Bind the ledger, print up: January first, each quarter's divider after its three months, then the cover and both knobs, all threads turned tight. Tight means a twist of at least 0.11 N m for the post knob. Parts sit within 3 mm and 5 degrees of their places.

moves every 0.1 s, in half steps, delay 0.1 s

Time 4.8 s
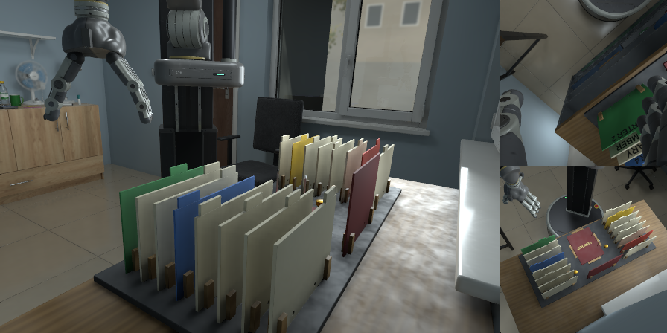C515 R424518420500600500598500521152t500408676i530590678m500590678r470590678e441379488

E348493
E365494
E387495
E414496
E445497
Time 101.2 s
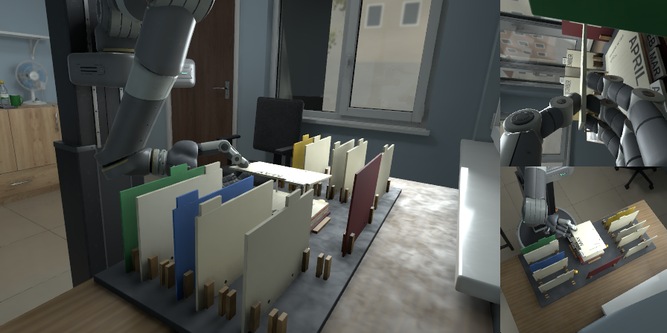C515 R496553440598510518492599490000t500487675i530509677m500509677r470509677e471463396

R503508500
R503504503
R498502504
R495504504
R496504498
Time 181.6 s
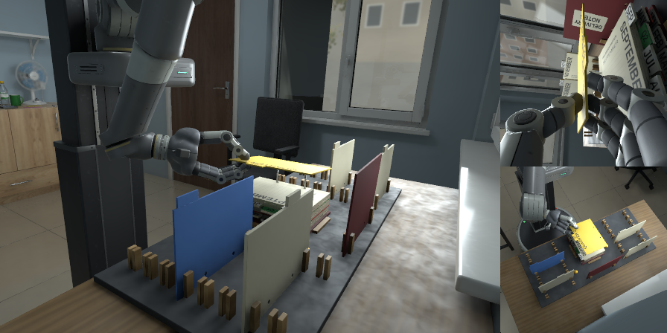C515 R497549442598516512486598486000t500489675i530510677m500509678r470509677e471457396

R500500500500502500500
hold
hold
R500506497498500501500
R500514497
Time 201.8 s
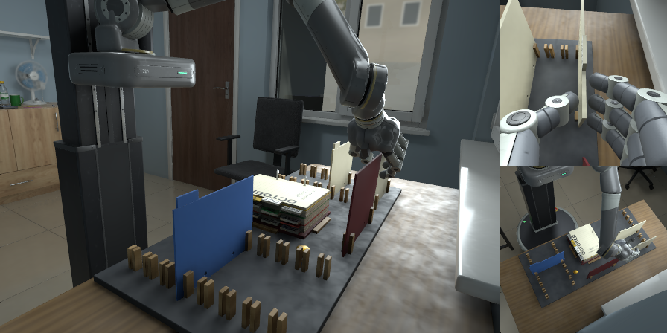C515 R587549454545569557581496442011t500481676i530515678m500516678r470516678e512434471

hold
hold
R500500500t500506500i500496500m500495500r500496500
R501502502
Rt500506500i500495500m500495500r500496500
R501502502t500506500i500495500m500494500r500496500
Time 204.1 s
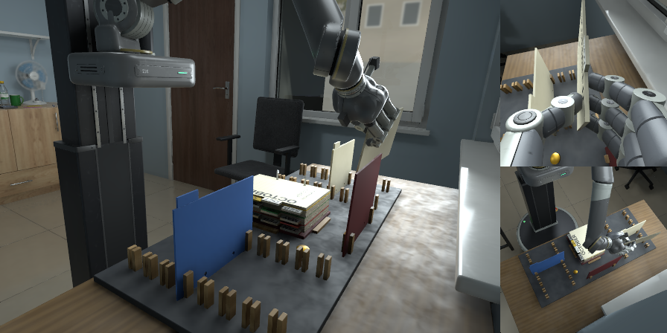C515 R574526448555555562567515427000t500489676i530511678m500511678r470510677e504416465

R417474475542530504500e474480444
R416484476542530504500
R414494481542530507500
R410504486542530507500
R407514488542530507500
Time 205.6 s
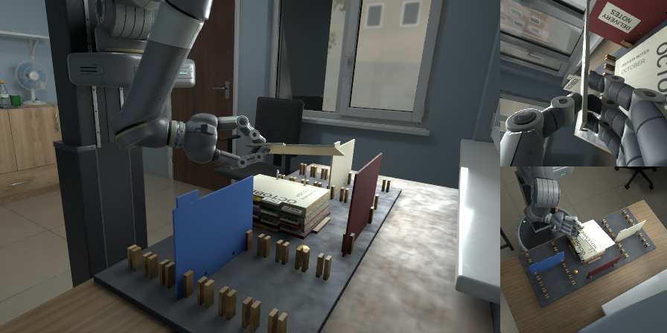C515 R502541441596515523491596472000t500489676i530511678m500511678r470510677e478446401

R473536505514510504500
R486528501507504502500
R496516501503502500500
R498506501
hold
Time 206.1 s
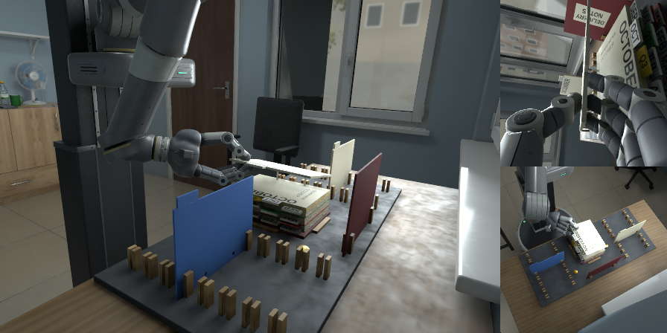C515 R497548442597516517487598482000t500489676i530511678m500511678r470510677e473455397

hold
R500504497
R499510496500500497500
R499514496499500496500
R500514497
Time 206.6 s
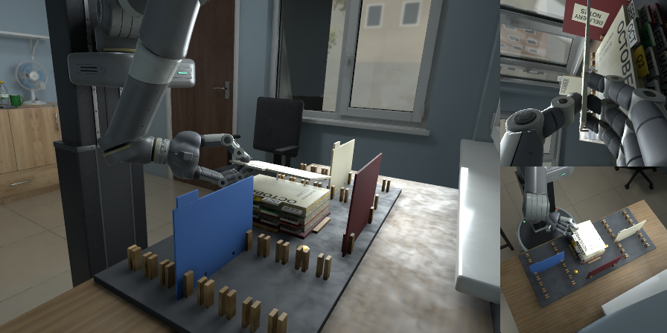C515 R497550441597515517488598482000t500489676i530511678m500511678r470510677e472458396

R500510497499500498500
R502508496
R503504500
R501500504
R497498505498500501500
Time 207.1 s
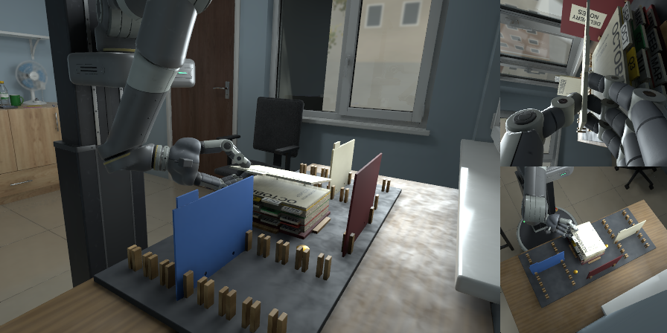C515 R497552441598514517489598481000t500489676i530511678m500511678r470510677e472460396

R495500504
R497500500
R497500497
R499500498496500501500
R500502500493500504500
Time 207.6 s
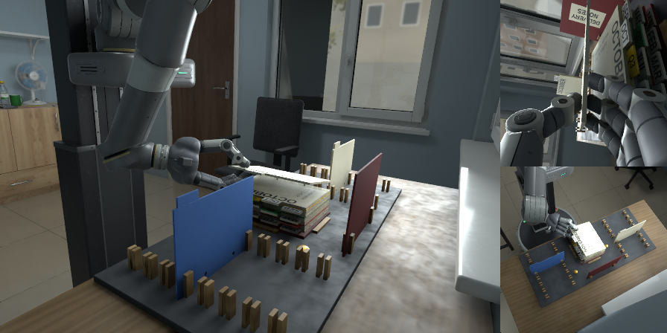C515 R497553441597515517488597480000t500489676i530511677m500511678r470510677e472459396

R501502502491500505500
R501502502493500504500
R501500502495500504500
hold
hold
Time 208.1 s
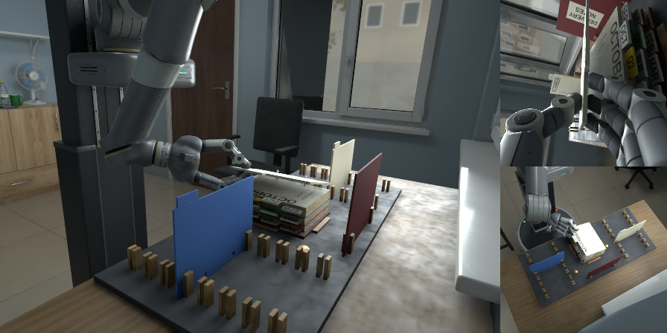C515 R497553442597520516485596475000t500489676i530511677m500511678r470510677e475458398

hold
Rt500514493i500492497m500492497r500493497
R500500500t500501500i500499500m500499500r500499500
Rt500498500i500501500m500501500r500501500
Rt500498500i500503500m500503500r500503500
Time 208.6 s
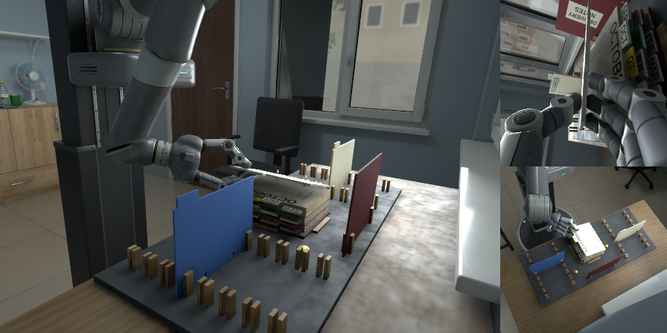C515 R497553442597520516484595475001t500487676i530512678m500511678r470511677e475457398

R500500500t500497499i500503499m500504499r500504499
Rm500503500r500504500
Ri500502500r500505501
Ri500501500r500506501
Rr500506502
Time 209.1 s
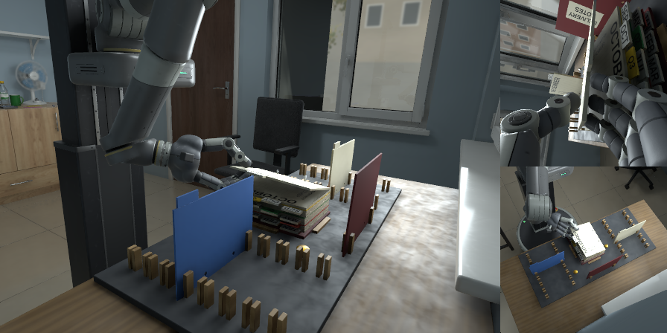C515 R497553442597520516484595475008t500484676i530516678m500515678r470512676e475457398

Rr500507502
R500500500r500507502
Rr500507502
R500500500r500508502
hold
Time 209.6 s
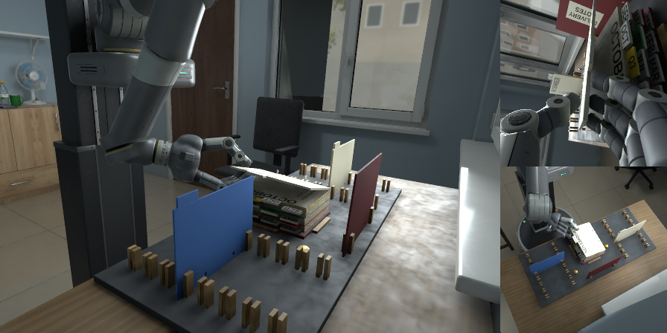C515 R497553442597520516484595475008t500483675i530517678m500515678r470513677e475457398

Rr500508502
Ri500499499
hold
R493502504r500508502
R481502508i500499500
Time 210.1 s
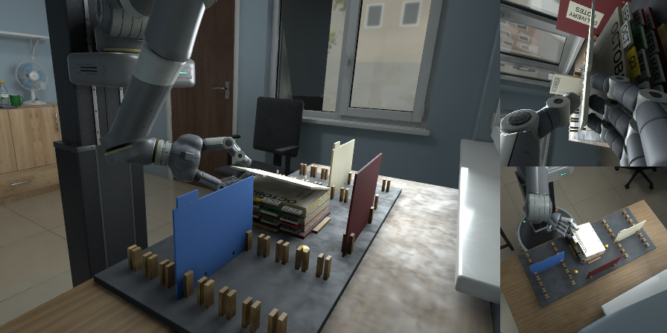C515 R497553442597520516484595475009t500483675i530516677m500515678r470515677e475457398

R467506514e469524479
R460512518r500501501e462536477
R460518518r500494499e460540476
R466524518i500498500e465544482
R469526510r500494499e471540487
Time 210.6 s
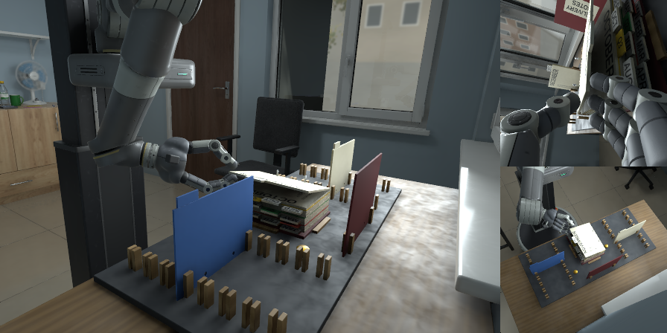C515 R487557446597520515484595475009t500483675i530516678m500515678r470517678e465467392

R472522497r500497499
R478514489
R490508485
R501504486
R508500488t500499500r500501500
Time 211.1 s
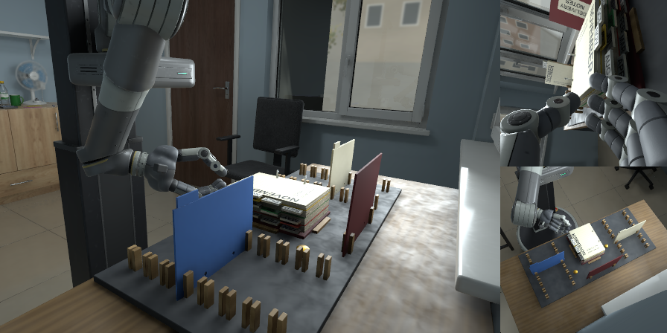C515 R482560444597520516485595475009t500483675i530515678m500515678r470514677e461471390

R511498491i500501500r500501501
R509500495r500502501
R505500496t500499500
R502500496
hold
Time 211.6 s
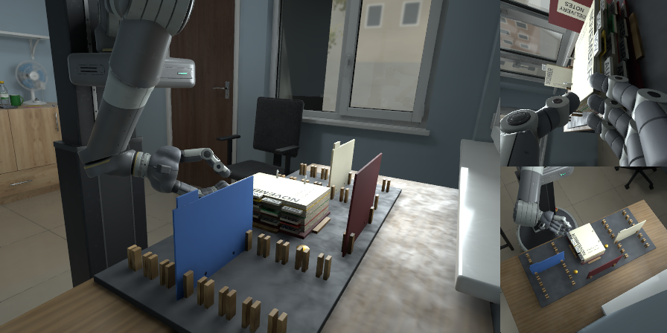C515 R484560442597520516485595475010t500482676i530516678m500515678r470515678e463469391

R495498497
R489494493m500501500
R485486492497498500500
R489478493493494498500
R496476498487488497500
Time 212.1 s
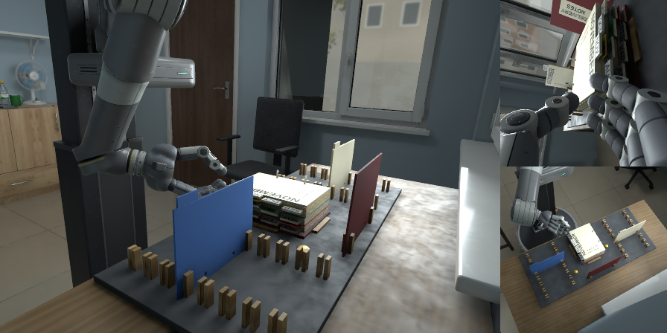C515 R482558441597520516485595473011t500482676i530516678m500516678r470515678e461467390

R506472501482482497500
R517466504475478495500
R529462507471474493500e546434527
R543462508468468493500e563426544
R557464510464466491500e575420560
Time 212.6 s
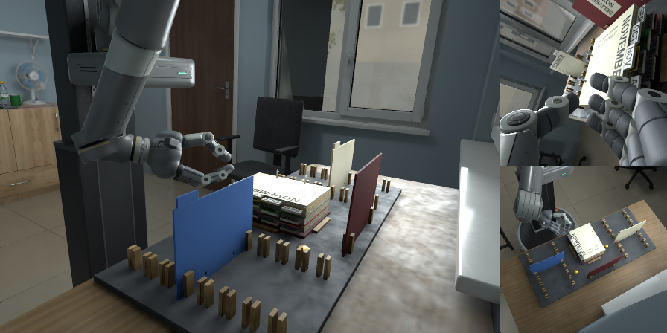C515 R488548442592522534499585448011t500482676i530516678m500516678r470515678e471449396

R569466511462466492500e575422575
R577470512462466492500e569422583
R581474513463466489500e568426592
R584476514463466489500
R585480515462466492500
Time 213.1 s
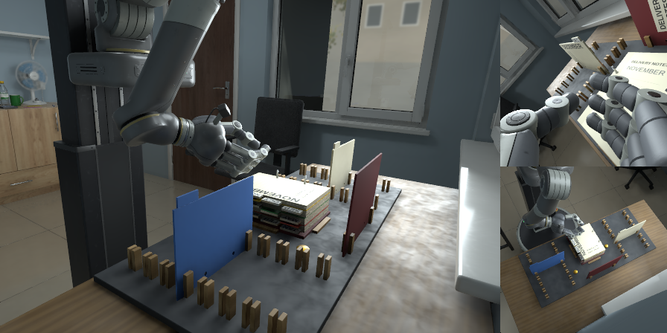C515 R509540446579530553528560425011t500482676i530516678m500516678r470516678e490428420

R585482518462468492500
R585486521463468489500
R586490522463466489500
R586492522461468491500
R584496524461468491500e522474596
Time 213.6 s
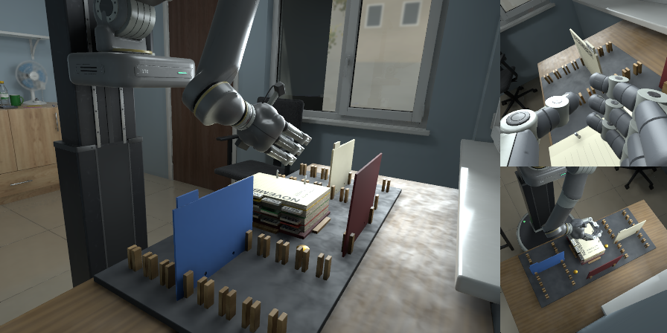C515 R532537452563545563557528423011t500482676i530516678m500516678r470516678e499416447

R580500525462468492500e518484591
R572504524465472492500e514488579
R560504523468476493500
R549506522474480493500
R539510522479484494500
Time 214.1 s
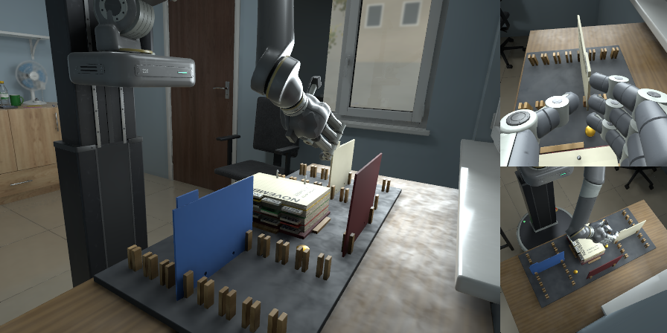C515 R551539459550561562578501437011t500482676i530516678m500516678r470516678e503413467

R532518520486490496500
R527526527493494498500
R526532531497498500500
R525534534
R521530529e515528524
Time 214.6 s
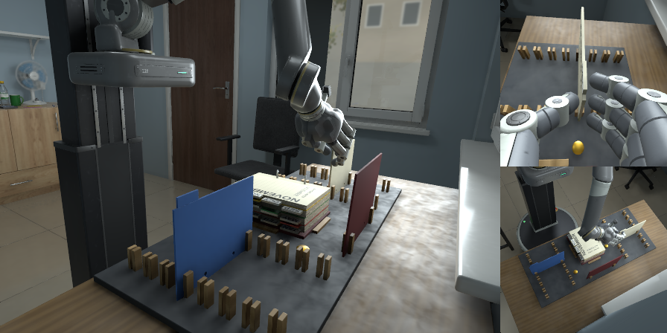C515 R559546466547564561581496442011t500482676i530516678m500516678r470516678e506418473

R516524523
R511514514
R504506505
hold
hold
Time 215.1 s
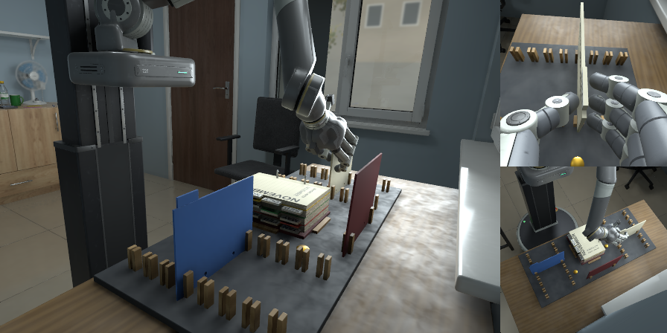C515 R562550470547564561581495442011t500482676i530516678m500516678r470516678e508422476

hold
R500500500t500504500i500496500m500495500r500495500
hold
R501502502t500504500i500496500m500495500r500495500
Rt500504500i500496500m500495500r500495500
Rt500499500i500496500m500495500r500495500
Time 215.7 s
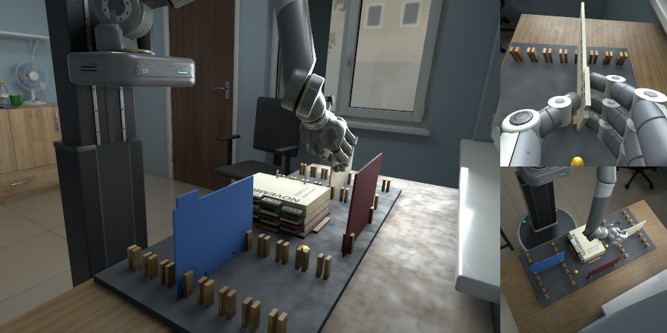C515 R562550470547564560581495441003t500485676i530512678m500511678r470511678e508422476

R499500498t500501500i500501500m500499500r500499500
Rt500511495i500496498m500495497r500495497
R499498498t500522489i500491495m500491495r500491495
R499490498t500528485i500486494m500486493r500486493
R499476498t500526486
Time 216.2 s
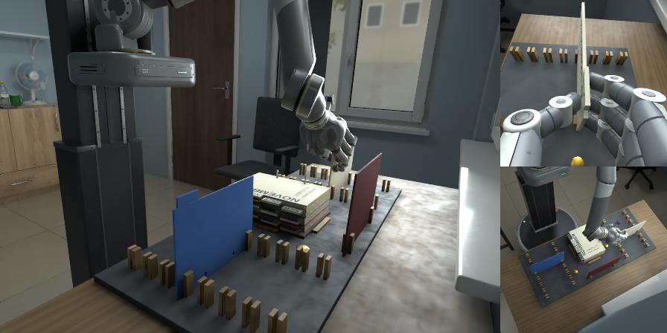C515 R562550470547564560581495442000t500487675i530510677m500510678r470509678e508422476

R500458500
R497446500
R497452500503500500500
R496464498504502502500
R491478495508508501500
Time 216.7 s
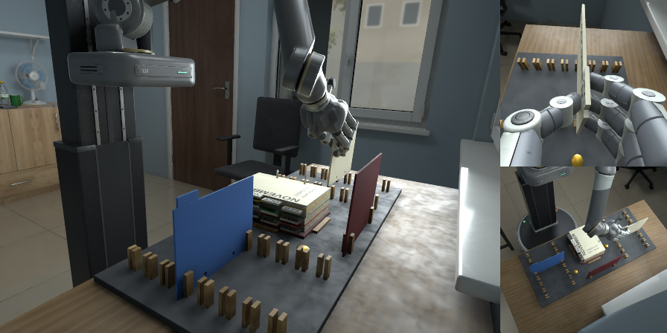C515 R561538469547564560580496441000t500487675i530510677m500510678r470509677e503412477

R484486490514512501500
R473492486521518503500e501506470
R465496482528522505500e502510462
R454498479534526506500
R446500475536530506500
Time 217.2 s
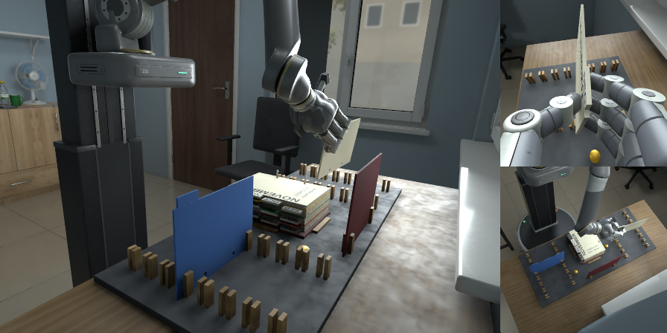C515 R553536465557553563568514428000t500487675i530510677m500510678r470509677e502412468

R440502472539532507500
R436504473539534507500
R436506473539534507500
R433508472539532507500
R431508474539532507500e490542415
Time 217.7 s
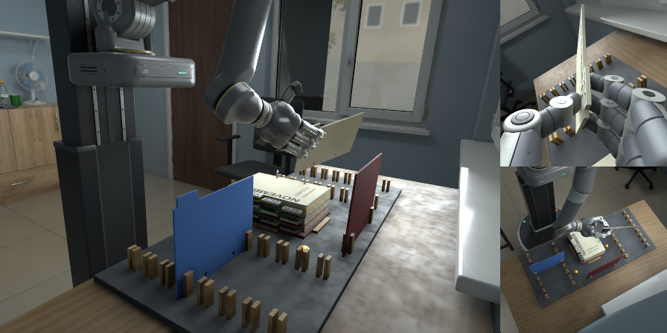C515 R536536458574535557540545420000t500487675i530510677m500510678r470509677e501419446

R431510474539532507500
R433512475539532507500
R433512475539532507500
R433512475538532505500
R436512475536532506500
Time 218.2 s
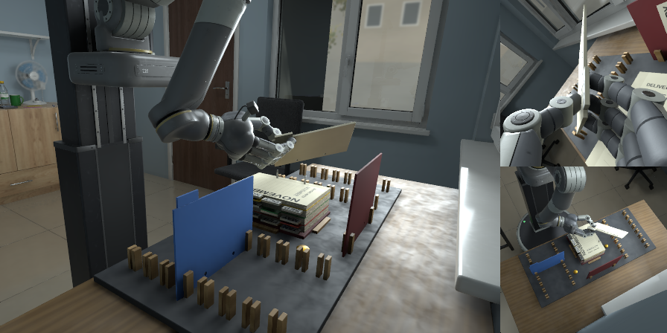C515 R517539450588522541512574434000t500487675i530510677m500510678r470509677e493432421

R438514479538534508500
R441516482539534507500
R445516483535530505500e445562434
R452516485532528504500
R463516489527524504500
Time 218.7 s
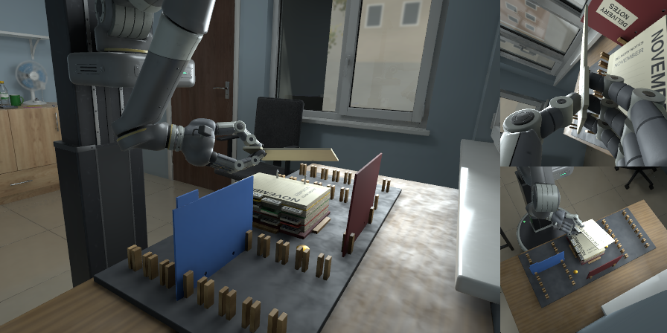C515 R502543444597518519490593464000t500487675i530510677m500510677r470509677e479447402

R472514492523518502500
R481514495517512502500
R487514497508508501500
R494510499503504500500
hold
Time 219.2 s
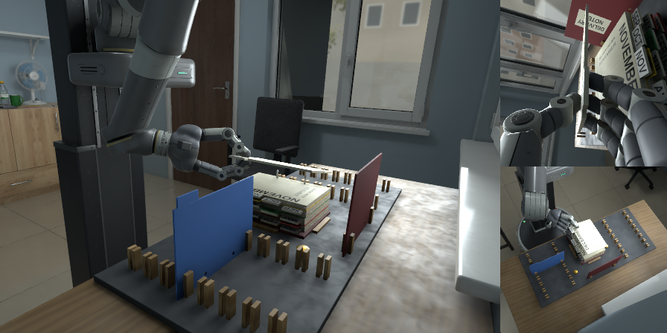C515 R497547443598518510485596477000t500487675i530510677m500510677r470509677e472455396

Ri500486493r500488495
R502498499
hold
R500504497499502498500
R500510497497502500500
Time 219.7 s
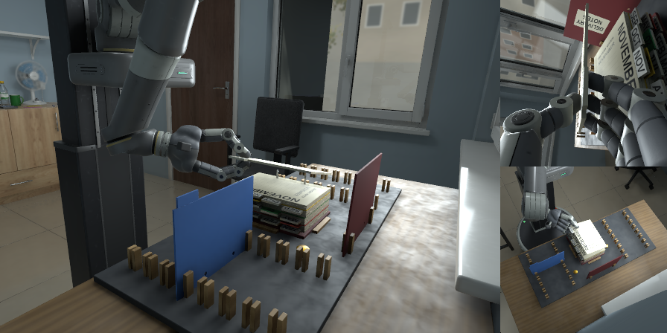C515 R497548443598518510485596477000t500487675i530510677m500510677r470509677e472456396

R500514497497502500500
R502514496497502500500
R501510494498502501500
R500508497
R501504502
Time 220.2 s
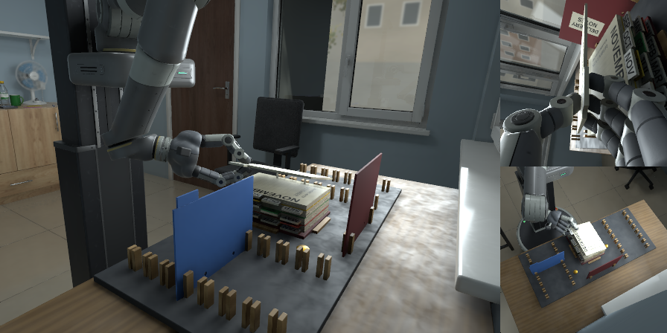C515 R497551442598519508484596475000t500487675i530510677m500510677r470509677e472458396

R501502504
R498500504
R497498503497500500500
R496498498
R497500497
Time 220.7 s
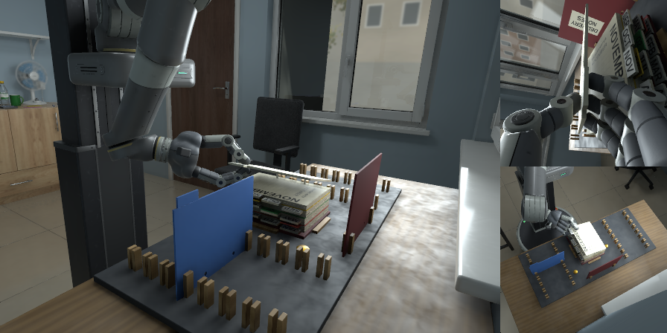C515 R497551442598519508484595475000t500487675i530510677m500510677r470509677e472459396

R499502498498500501500
R500504500497500503500
hold
hold
R500500500
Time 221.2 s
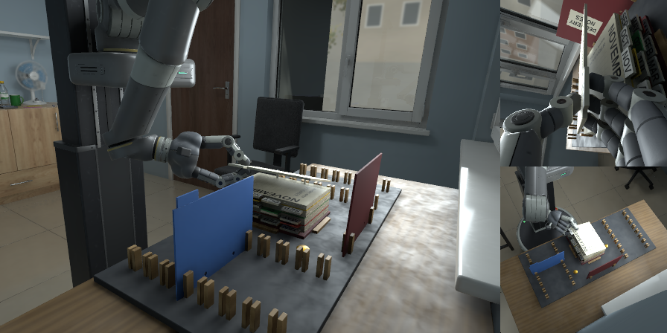C515 R497552442598520508482595473000t500487675i530510677m500510677r470509677e473458397

hold
Rt500519491i500489496m500490496r500491496
R500500500t500507498i500496499m500496499r500497499
Rt500499500i500501500m500501500r500501500
Rt500498500i500502500m500502500r500502500
Rt500497499i500502499m500503499r500503500
Rr500503500
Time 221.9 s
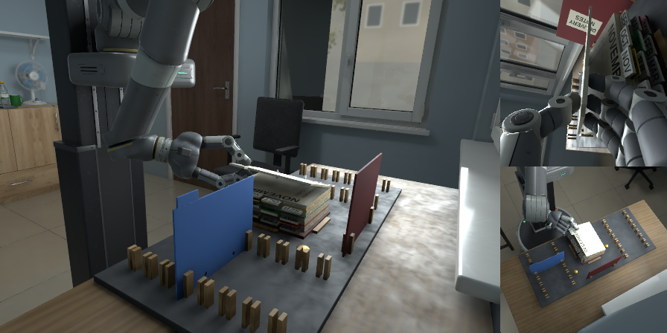C515 R497552442598520508482595473004t500485676i530513678m500512678r470510678e473459397

Ri500501499
Rt500501500m500501500
Rt500501500
Rr500502500
hold
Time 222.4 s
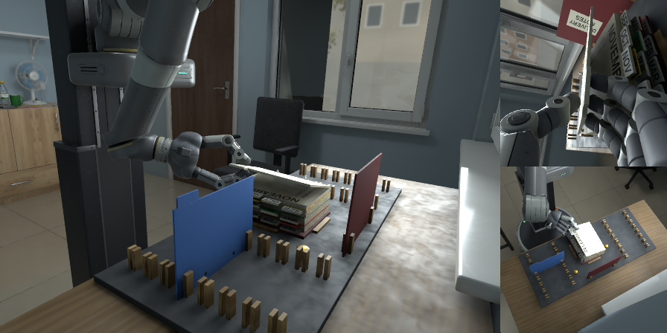C515 R497552442598520508482595473006t500484675i530515677m500514677r470512677e473459397

R500498500r500503500
Ri500499500r500503501
hold
hold
R487500500
R473502502i500499500
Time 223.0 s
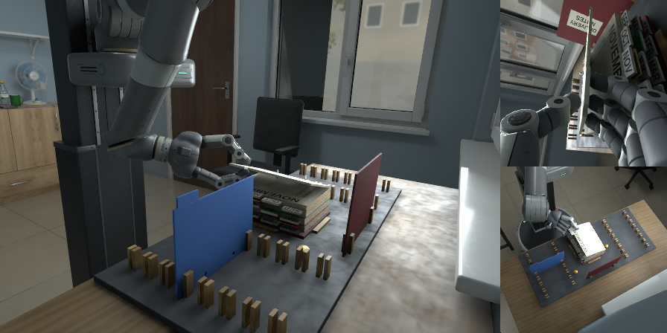C515 R496552442598520508482595473006t500484675i530515677m500514677r470513678e472459396

R463508502e467524478
R460516505r500499500e462534479
R463522505500500500500i500498499e461538481
R467526501e469534484
R471526496
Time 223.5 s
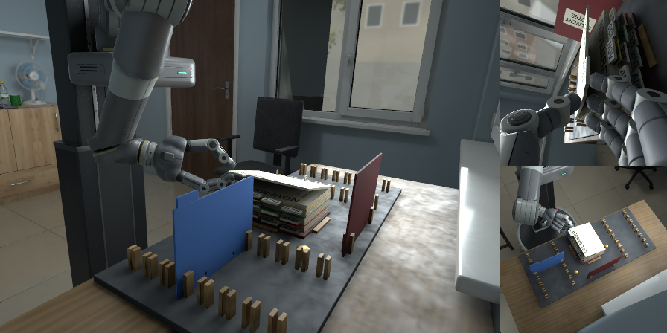C515 R486556443598520507482595473006t500484675i530514677m500514677r470513678e462467390

R475518492
R483510486
R494504484
R506500485t500499500i500500501m500501500r500502500
R510500490i500502501
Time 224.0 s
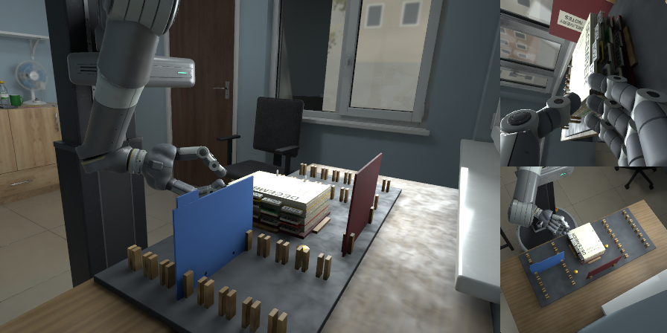C515 R482559440598520508483595473006t500484675i530513677m500514677r470513678e458469389

R508500494t500498501m500502501r500502500
R506500495
hold
Rr500501500
R497498497
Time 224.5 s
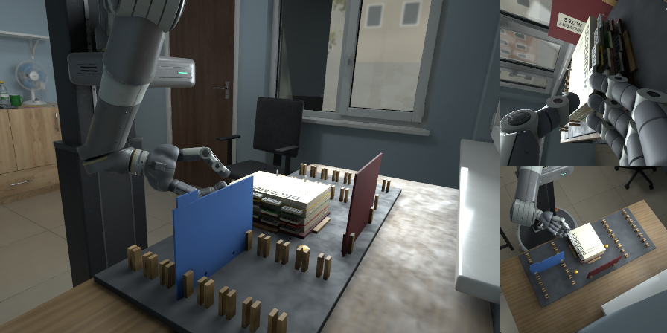C515 R484559438598520508482595473010t500483676i530515678m500516678r470515678e460468390

R492496494
R483486486497498500500i500501500
R477476478494496499500
R480470467490490498500
R488466458483484496500
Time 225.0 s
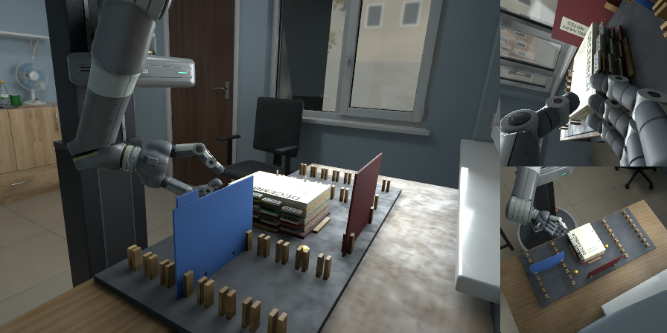C515 R480555434597520509483594470010t500482676i530516678m500516678r470516678e458464388

R495460447478478495500e509432508
R497456440472474495500e513424513
R501452429466470494500e508418516
R502450421465468492500e501420517
R502448415465468492500e497426518
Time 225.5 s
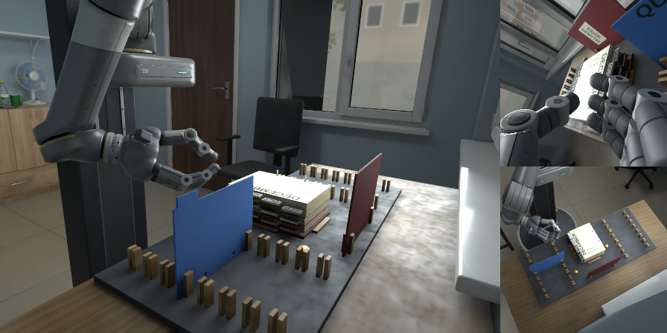C515 R479542416593521530500581442010t500482676i530516678m500516678r470516678e459439392

R501450413465468492500e497434518
R498452410462468492500
R497456409462468492500
R497462409464468494500
R499466410464468494500
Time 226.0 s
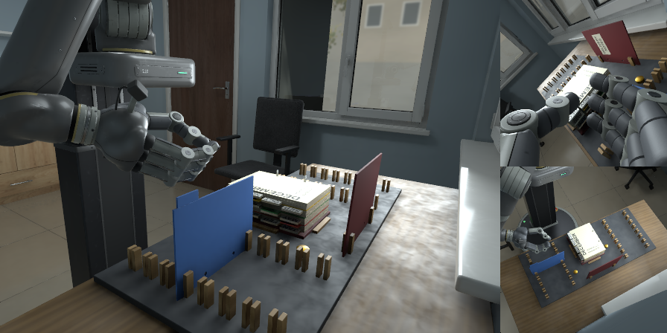C515 R478530394583528548524558423010t500482676i530516678m500516678r470516678e457426395

R497472412464468494500e483488498
R493478413464470494500e485498494
R491486414464470494500e481506490
R489494418464468494500e480514485
R487508425465470495500
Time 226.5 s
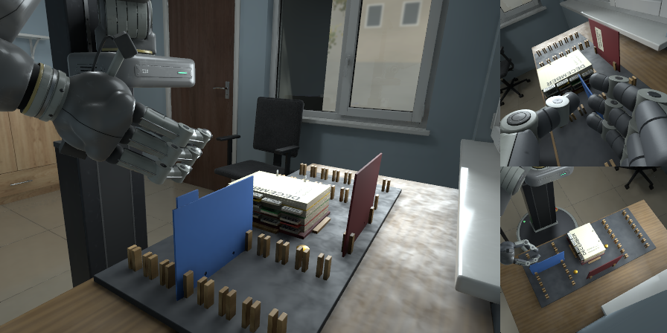C515 R475524367566544560555525420010t500482676i530516678m500516678r470516678e450425393

R486520433466472494500
R487532446468472496500
R487542456471472496500
R490548469473476496500
R493548479477480498500
